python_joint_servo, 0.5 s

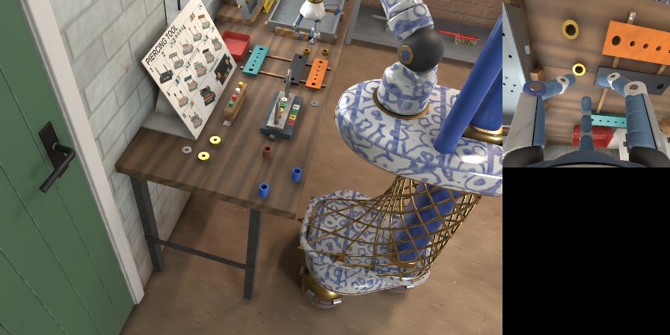R joints 44 55 -11 81 13 46 -129, 402 -426 844, 0 1 -100, 35 94 1, 40, tips 0 -28 147, 24 14 147, -24 14 147. Torso joints 573. Base. Camera 230 1047 1745, 16 -64 -75, -96 -29 5
arm.servo_j([0.776, 0.957, -0.189, 1.413, 0.225, 0.801, -2.257])
arm.gripper.move(0.040)
arm.move_thumb(0.000, -0.028, 0.147)
arm.move_index(0.024, 0.014, 0.147)
arm.move_middle(-0.024, 0.014, 0.147)
torso.move(0.573)
base.move(0.000, 0.000, 0.000)

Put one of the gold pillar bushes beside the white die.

arm.servo_j([0.815, 1.070, -0.171, 1.316, 0.223, 0.772, -2.278])
arm.gripper.move(0.039)
